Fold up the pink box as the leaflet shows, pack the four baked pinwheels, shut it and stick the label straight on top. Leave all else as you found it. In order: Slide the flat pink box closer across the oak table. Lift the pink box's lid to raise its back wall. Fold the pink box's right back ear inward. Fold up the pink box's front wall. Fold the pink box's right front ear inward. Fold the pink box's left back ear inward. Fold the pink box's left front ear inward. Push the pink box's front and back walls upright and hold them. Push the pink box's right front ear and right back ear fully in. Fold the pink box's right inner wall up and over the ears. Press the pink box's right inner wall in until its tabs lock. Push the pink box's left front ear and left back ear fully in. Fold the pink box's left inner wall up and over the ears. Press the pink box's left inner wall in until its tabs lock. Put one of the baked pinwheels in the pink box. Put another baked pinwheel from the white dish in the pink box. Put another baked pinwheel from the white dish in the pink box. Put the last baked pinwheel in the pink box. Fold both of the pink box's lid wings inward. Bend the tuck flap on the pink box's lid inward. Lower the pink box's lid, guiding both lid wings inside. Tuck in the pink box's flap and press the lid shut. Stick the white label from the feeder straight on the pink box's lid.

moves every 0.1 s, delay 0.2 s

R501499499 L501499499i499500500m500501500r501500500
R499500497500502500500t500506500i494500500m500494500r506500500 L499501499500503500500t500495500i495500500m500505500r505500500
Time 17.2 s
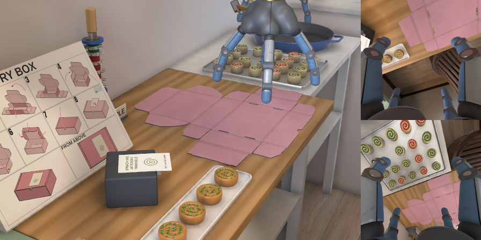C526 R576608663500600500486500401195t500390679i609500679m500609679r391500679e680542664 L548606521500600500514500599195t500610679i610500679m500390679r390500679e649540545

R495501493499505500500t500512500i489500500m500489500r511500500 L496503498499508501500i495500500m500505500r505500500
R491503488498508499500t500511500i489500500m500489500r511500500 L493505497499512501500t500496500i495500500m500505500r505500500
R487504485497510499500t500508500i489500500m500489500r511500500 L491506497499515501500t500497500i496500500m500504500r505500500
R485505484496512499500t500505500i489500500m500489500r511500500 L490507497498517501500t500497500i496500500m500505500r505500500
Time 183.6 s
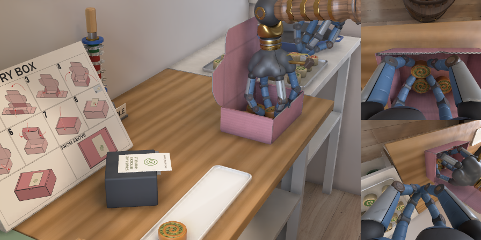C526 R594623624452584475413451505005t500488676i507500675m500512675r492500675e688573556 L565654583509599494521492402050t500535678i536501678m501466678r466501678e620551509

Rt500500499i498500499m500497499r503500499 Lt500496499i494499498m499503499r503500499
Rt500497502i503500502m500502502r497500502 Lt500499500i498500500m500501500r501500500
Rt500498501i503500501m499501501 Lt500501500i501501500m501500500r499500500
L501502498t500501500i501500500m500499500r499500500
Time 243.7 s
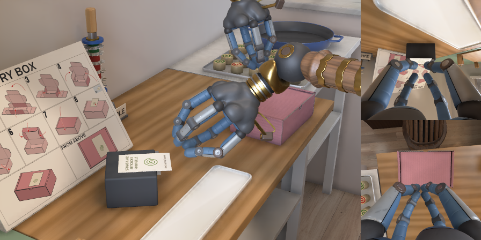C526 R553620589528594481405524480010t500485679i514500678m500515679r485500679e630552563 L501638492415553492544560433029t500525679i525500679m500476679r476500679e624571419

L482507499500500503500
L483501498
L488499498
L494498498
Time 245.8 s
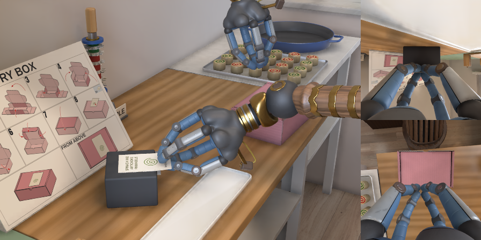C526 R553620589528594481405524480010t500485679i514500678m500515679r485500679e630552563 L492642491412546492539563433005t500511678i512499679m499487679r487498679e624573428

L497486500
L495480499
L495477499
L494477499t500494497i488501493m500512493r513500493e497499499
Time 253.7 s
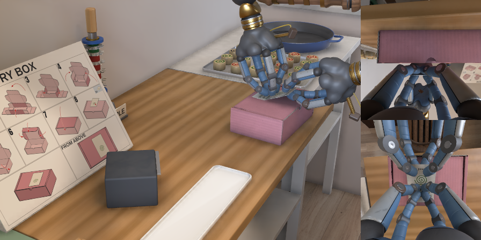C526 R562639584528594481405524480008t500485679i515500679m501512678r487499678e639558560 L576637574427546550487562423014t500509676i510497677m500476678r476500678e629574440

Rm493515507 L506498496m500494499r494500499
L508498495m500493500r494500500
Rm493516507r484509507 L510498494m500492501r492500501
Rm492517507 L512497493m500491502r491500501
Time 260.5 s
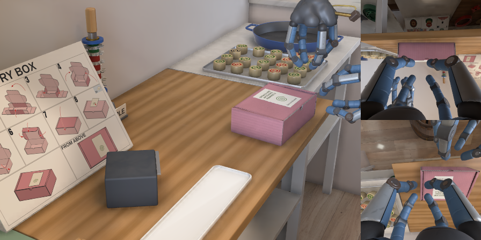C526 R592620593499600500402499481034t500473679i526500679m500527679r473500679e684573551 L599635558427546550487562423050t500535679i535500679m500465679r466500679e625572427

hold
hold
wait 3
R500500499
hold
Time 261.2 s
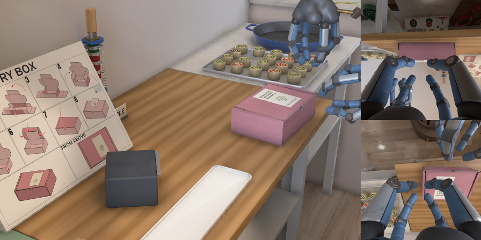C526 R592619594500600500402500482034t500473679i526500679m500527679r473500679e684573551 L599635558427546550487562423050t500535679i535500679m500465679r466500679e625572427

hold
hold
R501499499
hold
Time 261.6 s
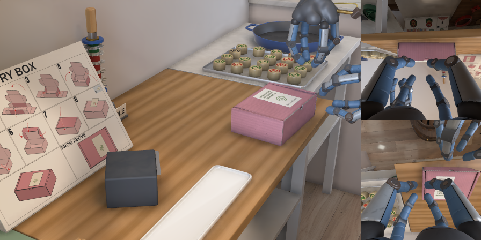C526 R592620594500600500402500482034t500473679i526500679m500527679r473500679e684573551 L599635558427546550487562423050t500535679i535500679m500465679r466500679e625572427

hold
hold
hold
hold
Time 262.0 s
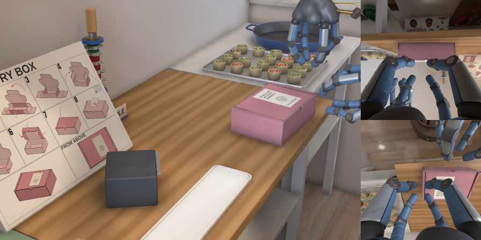C526 R592620594500600500402500482034t500473679i526500679m500527679r473500679e684573551 L599635558427546550487562423050t500535679i535500679m500465679r466500679e625572427

done
